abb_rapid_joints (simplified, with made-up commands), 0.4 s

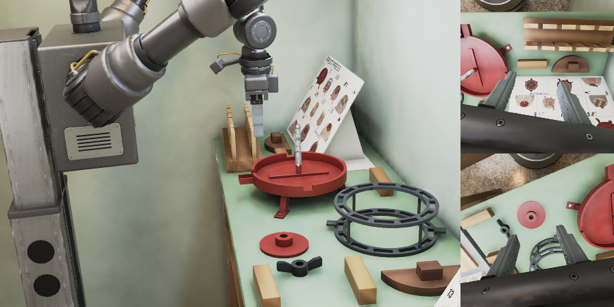R joints 129 32 -106 132 -71 28 -157, 394 -195 278, 0 2 -100, 21 98 2, 56. L joints 139 33 -126 108 -73 36 139, 486 285 328, 0 0 -100, 31 95 0, 61. Torso joints 710. Base. Camera 141 -1444 676, 14 93 -34, 98 -17 -6
T_ROB_R: MoveAbsJ [129.2,32.0,-105.8,131.7,-70.6,28.1,-157.5], v10, fine, tool0;
T_ROB_R: g_MoveTo 55.6;
T_ROB_L: MoveAbsJ [139.4,33.2,-126.1,107.8,-72.7,36.3,138.8], v10, fine, tool0;
T_ROB_L: g_MoveTo 61.3;
Set_torso [710.1];
Set_base [0.0,0.0,0.0];

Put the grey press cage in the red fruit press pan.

T_ROB_R: MoveAbsJ [119.4,34.1,-117.1,117.7,-66.7,14.3,-145.5], v300, fine, tool0;
T_ROB_R: g_MoveTo 53.4;
T_ROB_L: MoveAbsJ [137.8,40.3,-136.7,102.4,-71.4,31.1,88.1], v300, fine, tool0;
T_ROB_L: g_MoveTo 60.2;
